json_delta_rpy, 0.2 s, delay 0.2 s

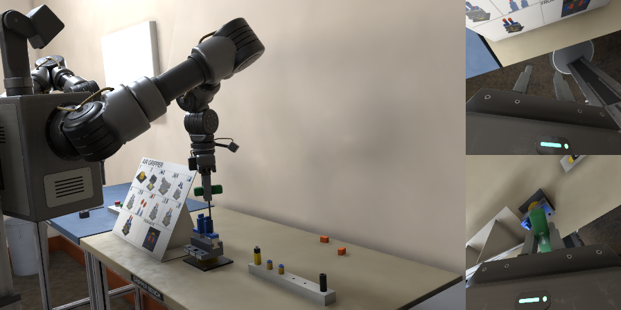R 443 -215 205, 0 0 -100, -64 -77 0, 21. L 370 183 227, 0 0 -100, -71 -70 0, 44. Base. Camera -523 -1140 500, 76 64 -14, 64 -77 -7

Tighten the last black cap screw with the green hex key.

{"right": {"position": {"x": 1.6, "y": 0.4, "z": 0.1}, "rotation": {"roll": 0.0, "pitch": 0.0, "yaw": -23.7}, "grip": 0.00}}
